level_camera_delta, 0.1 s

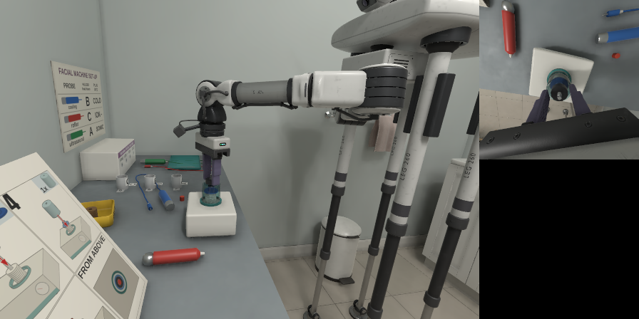R -66 224 613, 1 100 1, -57 0 82, 39. Base. Camera 367, 1 26 96, 100 -5 0

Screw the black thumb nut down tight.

R500500500499442500500 B500500500
